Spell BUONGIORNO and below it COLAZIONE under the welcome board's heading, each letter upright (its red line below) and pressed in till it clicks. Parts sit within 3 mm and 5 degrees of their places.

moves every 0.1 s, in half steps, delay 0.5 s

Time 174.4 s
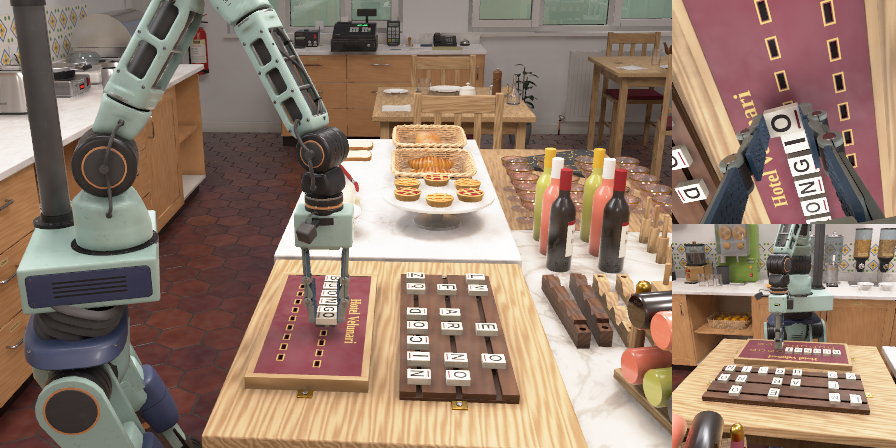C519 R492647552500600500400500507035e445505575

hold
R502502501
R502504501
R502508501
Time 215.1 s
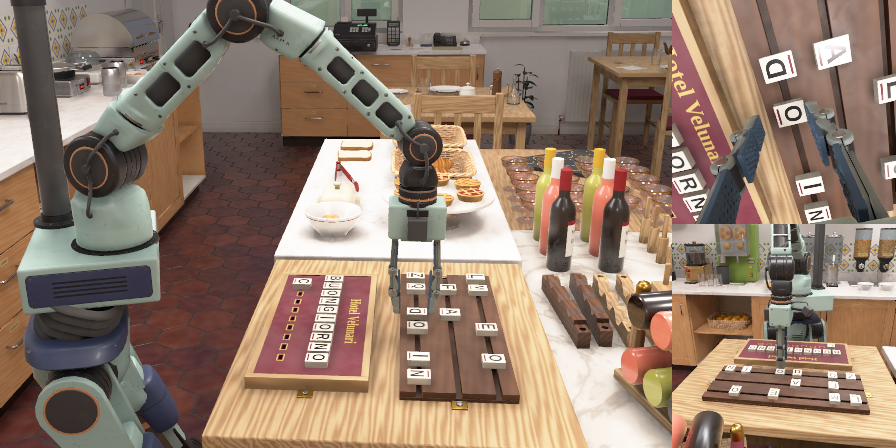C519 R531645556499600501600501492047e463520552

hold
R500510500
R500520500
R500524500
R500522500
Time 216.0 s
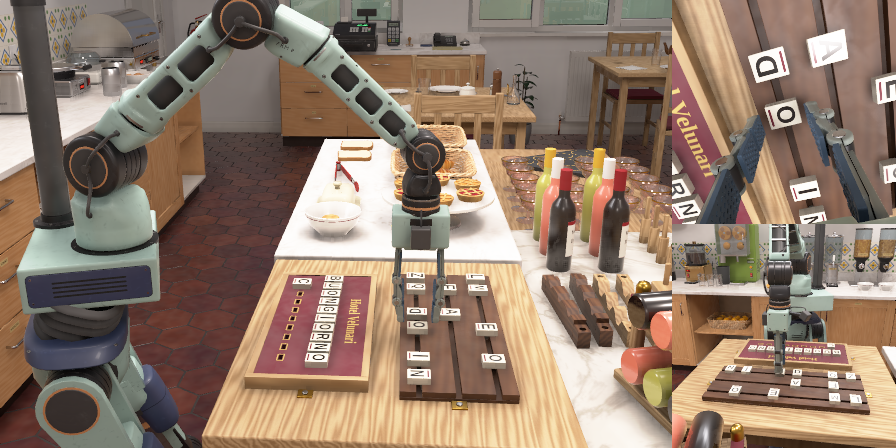C519 R533649555500600500600500492047e466523552

hold
R500500500500500500479
hold
hold
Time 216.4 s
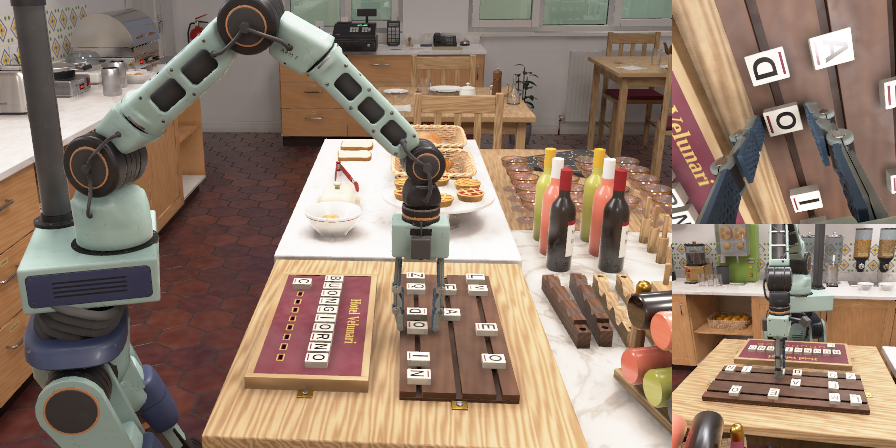C519 R533652555500600500600500492047e467524552

hold
hold
hold
R500496500
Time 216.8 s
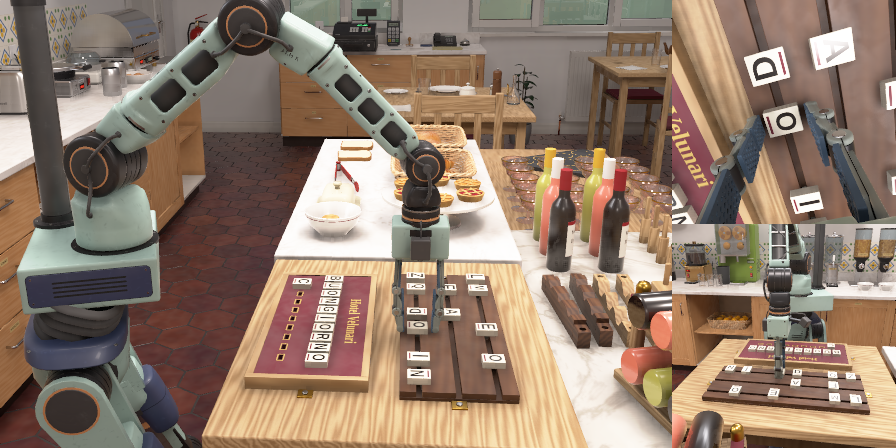C519 R532652555500600500600500492044e467525552

R500484500
R499472502
R491464505
R482462512
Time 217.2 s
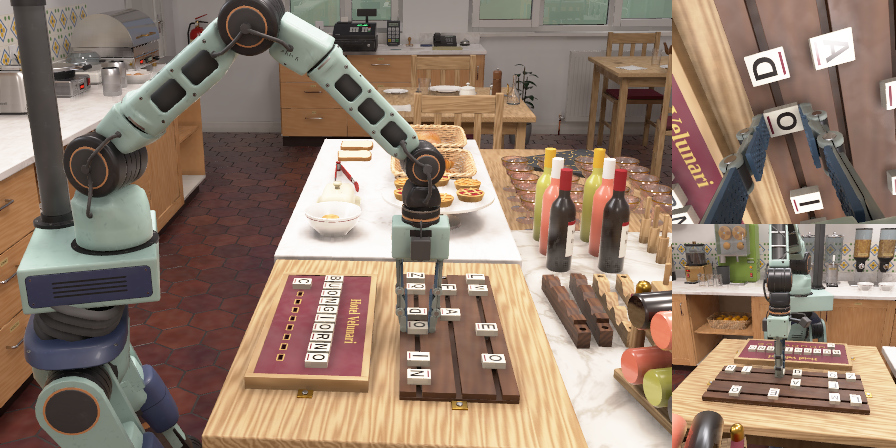C519 R532652555500600500600500492035e467525552

R468468523
R454474534
R435482547
R419490558
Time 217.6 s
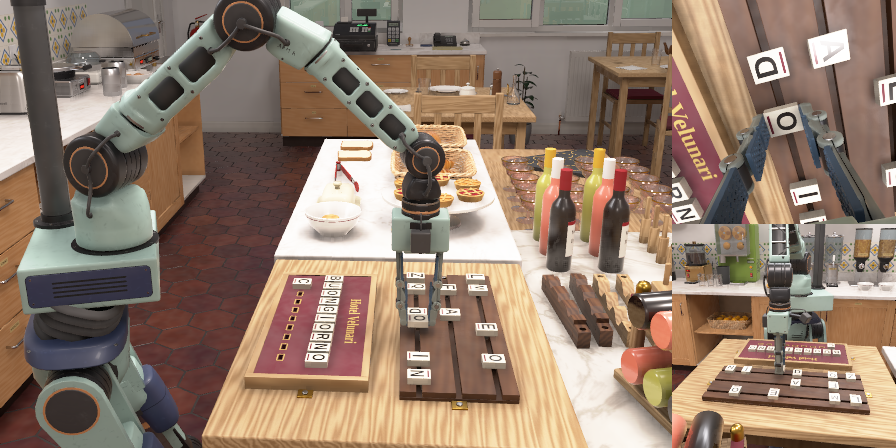C519 R532648556500600500600500492035e465523552

R411496561
R414500560
R416500561
R413500562
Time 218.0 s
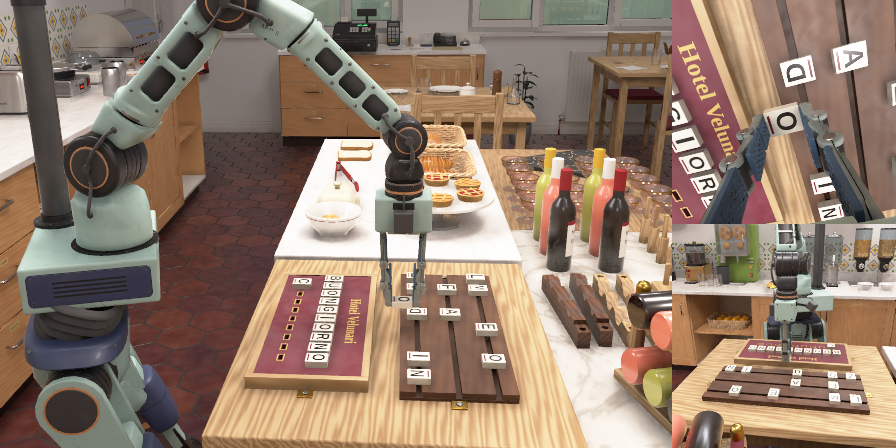C519 R524642561501600500600499492035e459516554

R413502562
R417508559
R426516552
R444520541
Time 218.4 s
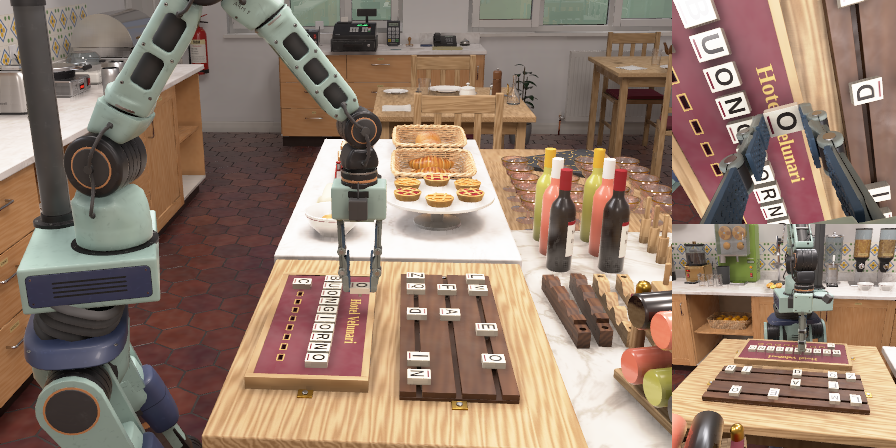C519 R503641577501600500600499493035e446505563

R464524527
R477526516
R488518508500502500500
R495508502500502500500
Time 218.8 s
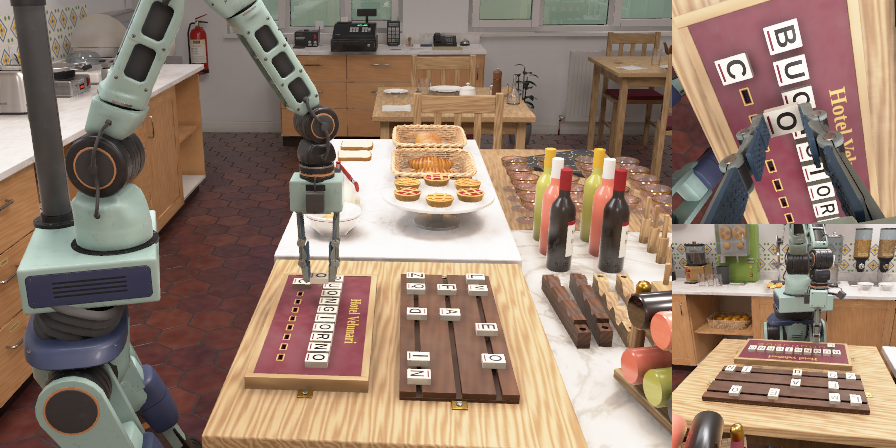C519 R487642588501600500600499493035e439502568

hold
hold
hold
R500502500
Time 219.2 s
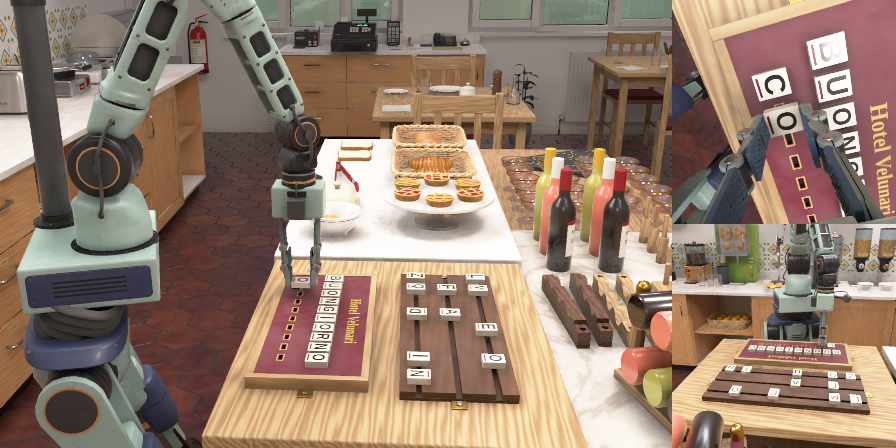C519 R479647594500600500600500493035e439502572

R499504497
R499508497
R500512500
R500516500
R500518500
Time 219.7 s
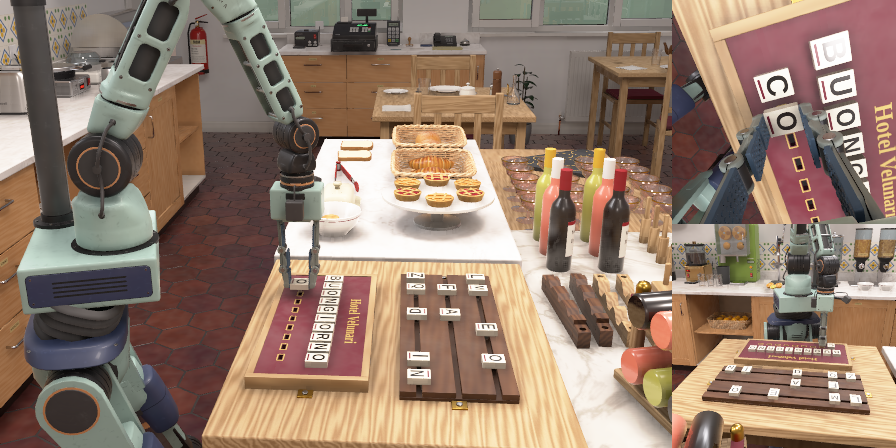C519 R479648594500600500600500492035e440502572

R500518500
R500518500
R501524498
R501528498
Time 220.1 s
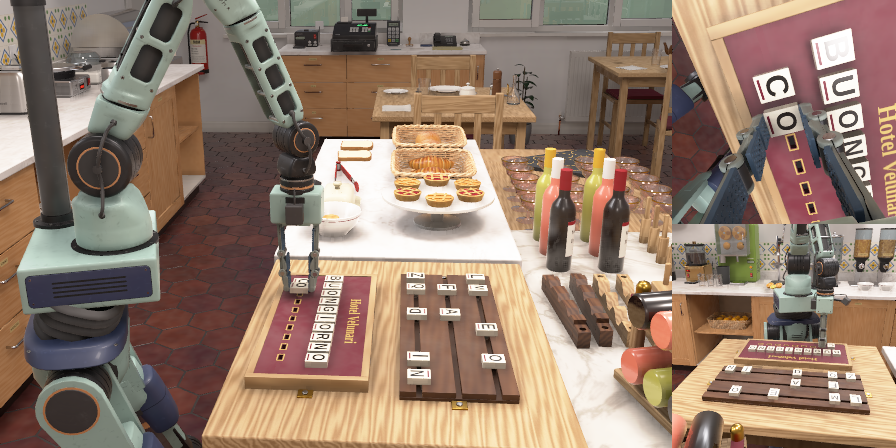C519 R479650594500600500600500492035e441503573

hold
R500526500
R500514500
R500500500
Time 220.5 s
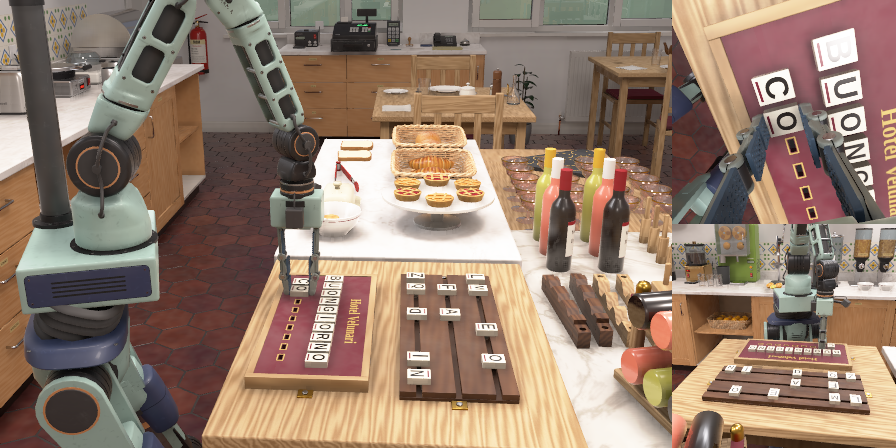C519 R479651594500600500600500492035e444504573

R500496500
hold
hold
R500500500
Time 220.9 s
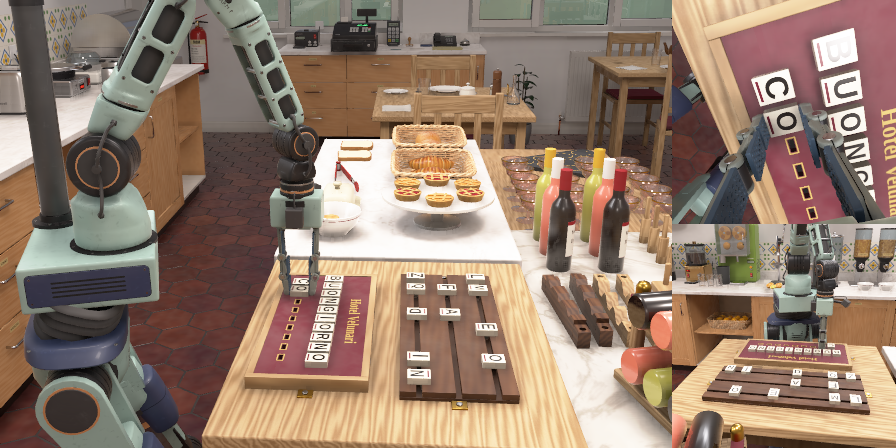C519 R479651594500600500600500492035e444504573

hold
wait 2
R500500500500500500512
hold
hold
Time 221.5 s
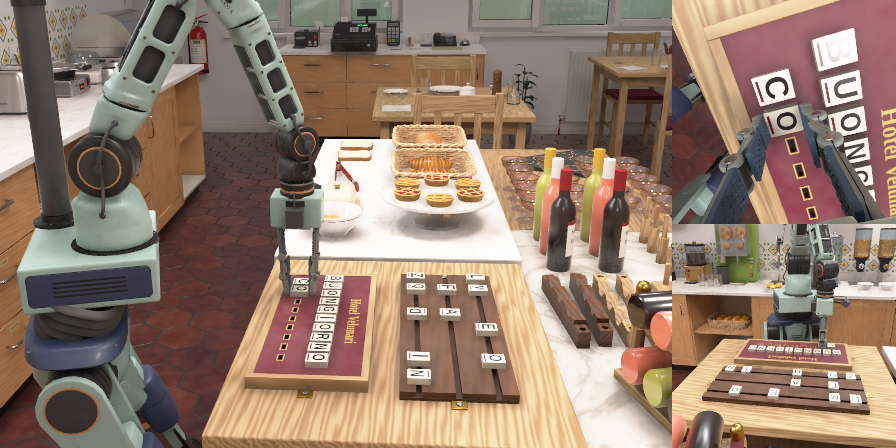C519 R479651594500600500600500492035e443504573

hold
R500494500
R500482500
R503470499
R512466503
R526468505
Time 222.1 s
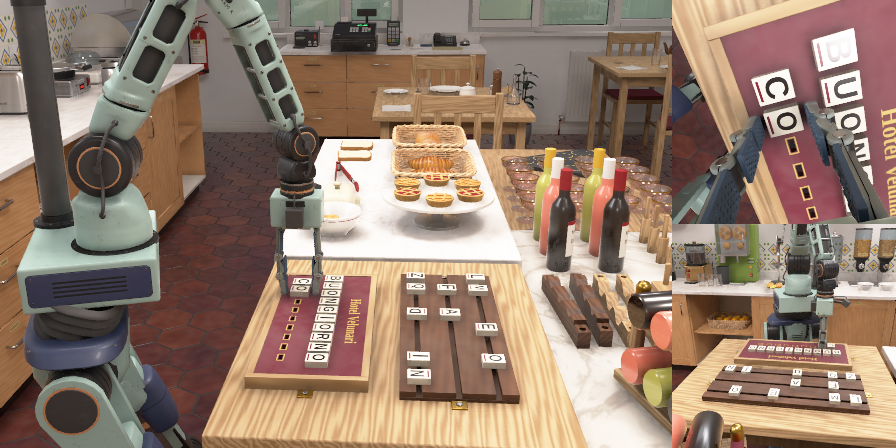C519 R479651594500600500600500492047e443504573

R544474509
R565482512
R585490516
R602496517
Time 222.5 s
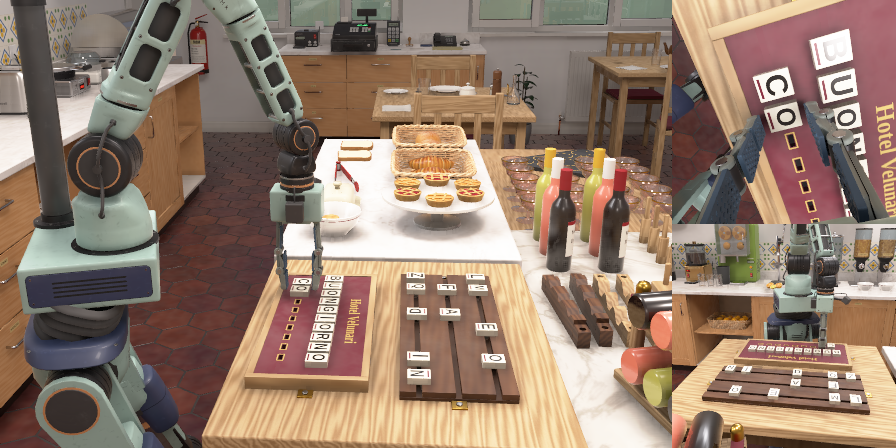C519 R479646594500600500600500492047e439501572

R606500519500498500500
R606500519
R606500519
R606500519
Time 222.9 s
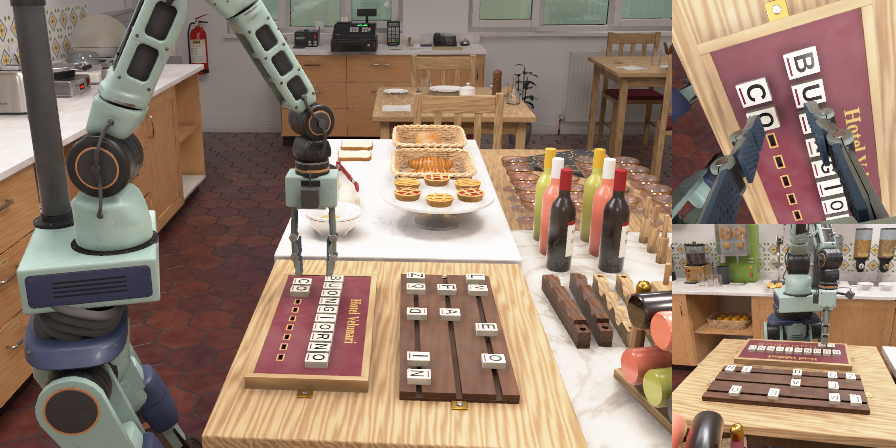C519 R488642595500600500600500492047e440502571

R606502519
R603500520
R605500521
R605502521
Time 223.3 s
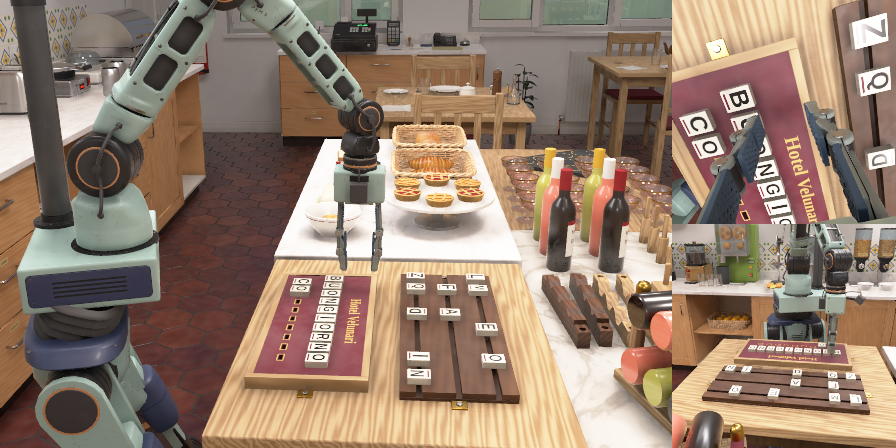C519 R514641599499600500600501493047e457513572

R607504520
R598506520
R584512518
R564516513
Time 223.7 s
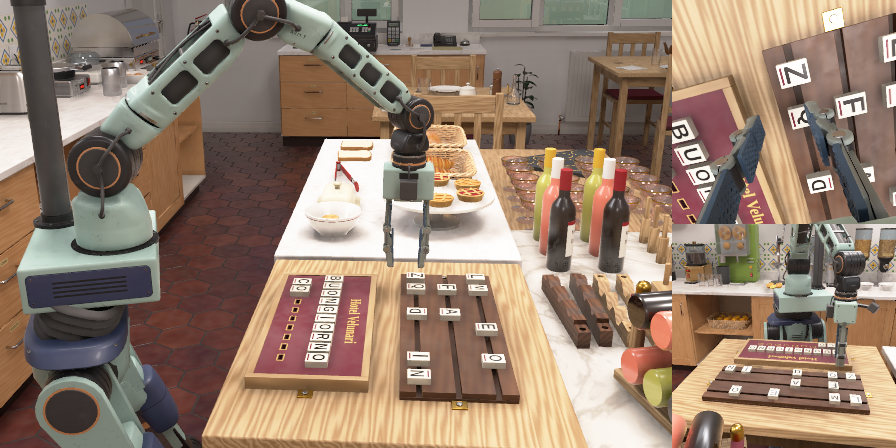C519 R534641603499600500600501492047e467523574

R544518509
R526516505
R512510503
R506504501
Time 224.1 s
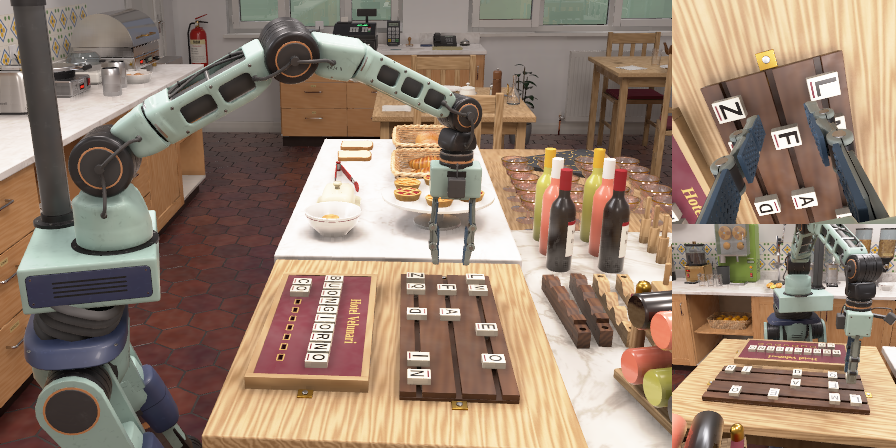C519 R556642607498600500600502492047e480542579

hold
hold
R500500500
hold
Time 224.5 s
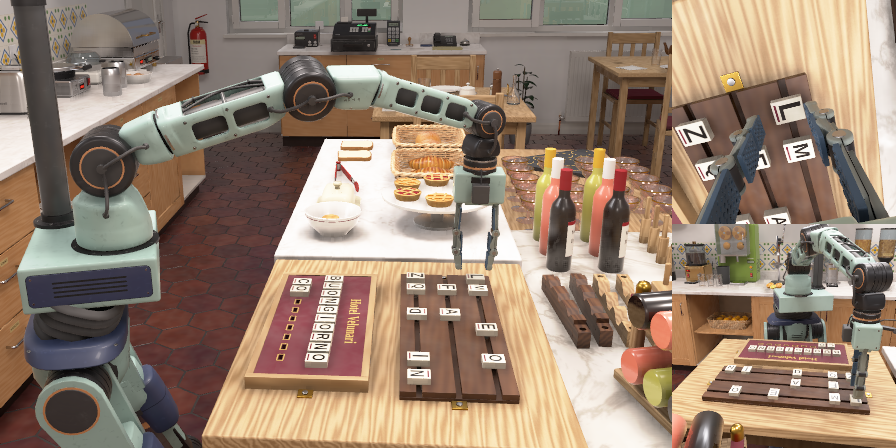C519 R566646608499600500600501492047e485557583

R500504500
R500512500
R501520498
R501524498
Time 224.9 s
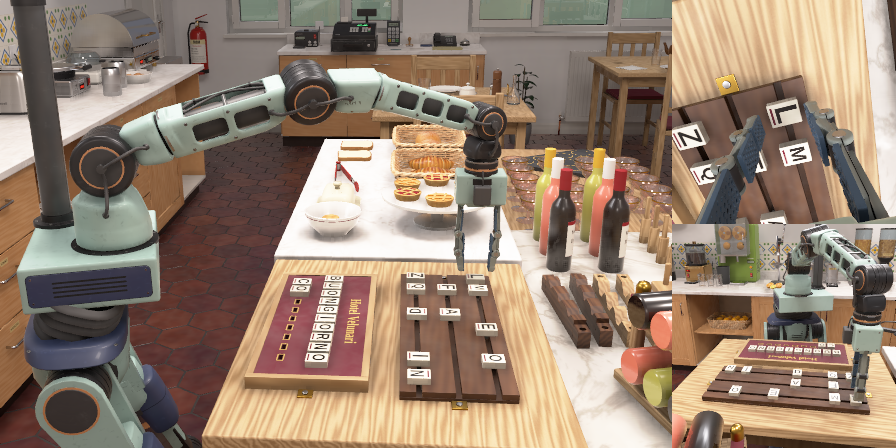C519 R567646608500600500600500492047e485557583

R500522500
R500516500
R500508500
R502502501
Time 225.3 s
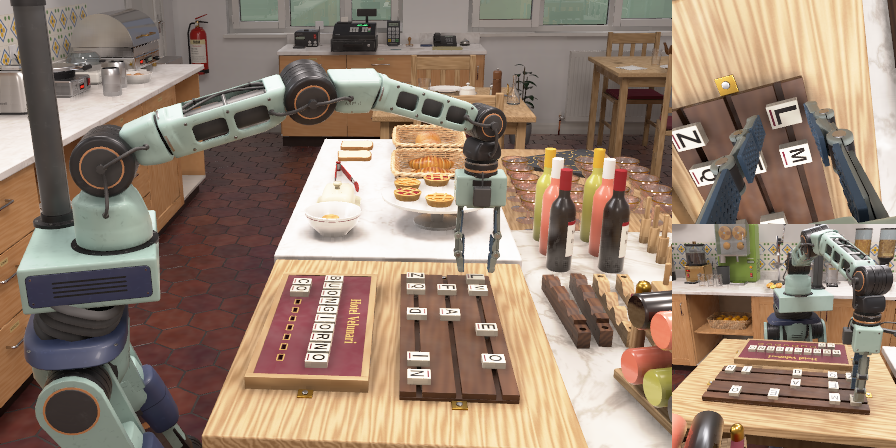C519 R567647608500600500600500492047e485558583

hold
R500500500500500500479
R500500500
hold
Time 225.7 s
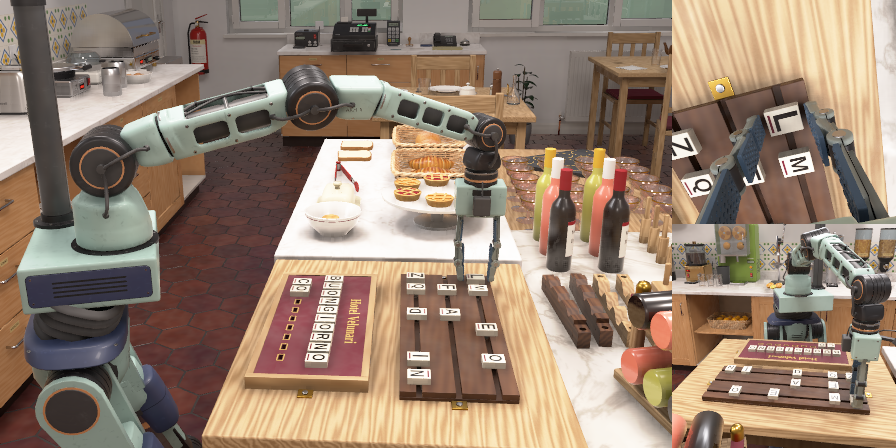C519 R567652608500600500600500492047e486560583

hold
hold
hold
R500494500
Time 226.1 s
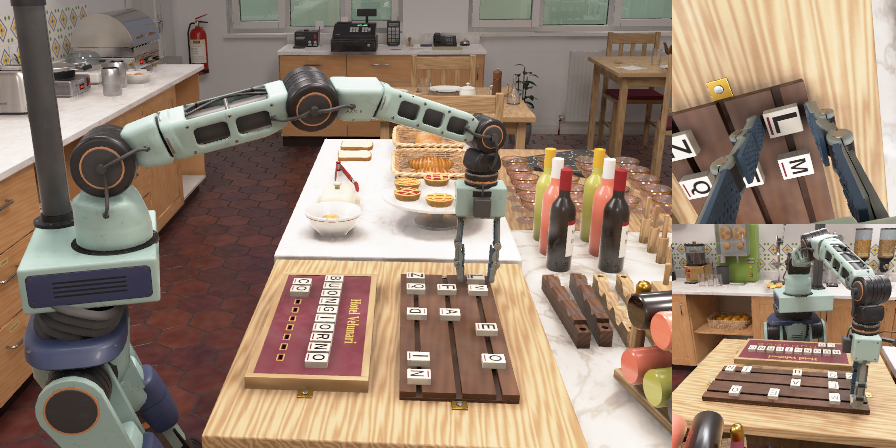C519 R567652608500600500600500492046e486560583

R500482500
R496468498
R488462497
R476464494
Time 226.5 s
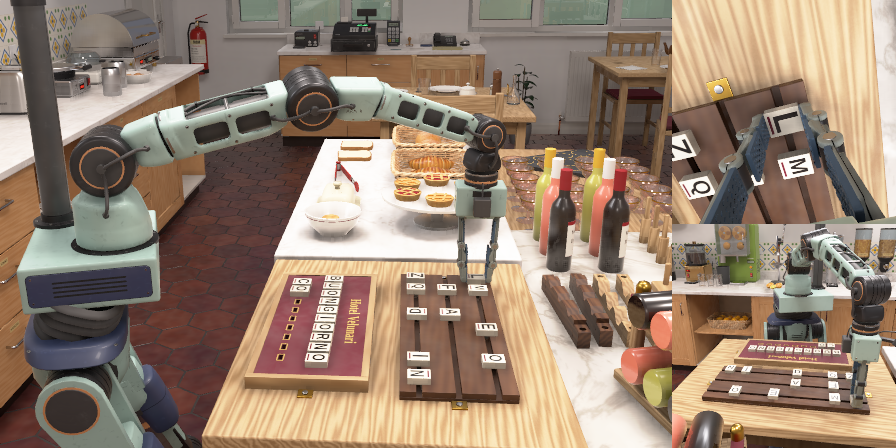C519 R567652608500600500600500492035e486560583

R461470489
R442478483
R425486477
R411492473
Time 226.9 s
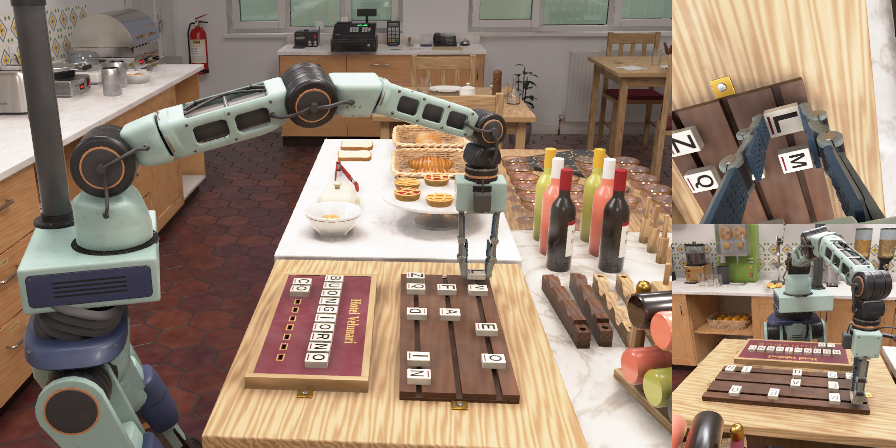C519 R567647608500600500600500492035e485555583

R405496473
R405500473
R407500473
R407500473
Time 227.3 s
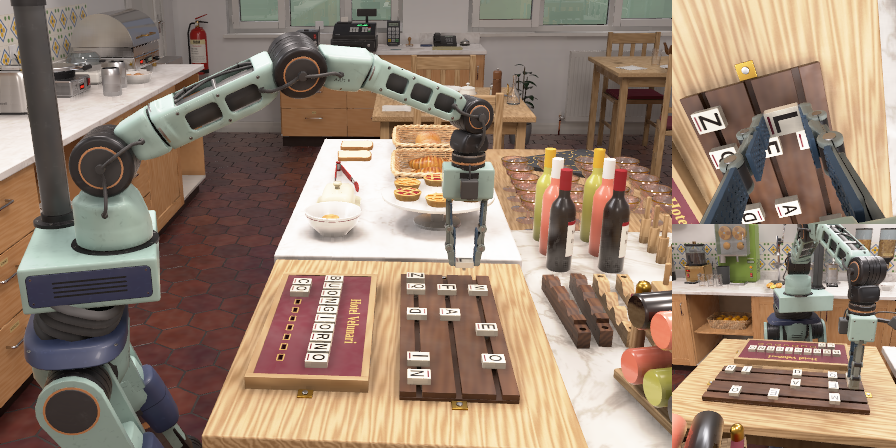C519 R559642606500600500600500492035e480543579

R404500474
R406500475
R404500474
R407500473
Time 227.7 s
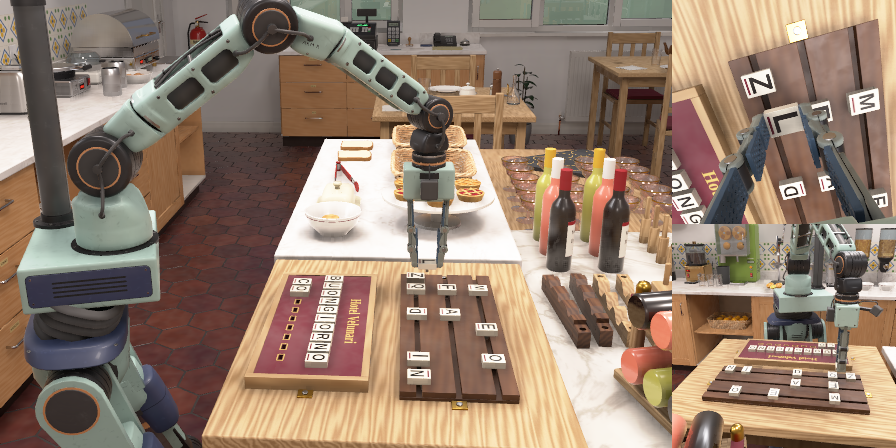C519 R536641600501600500600499492035e466521573

R407500473
R407502473
R407504473
R412508476
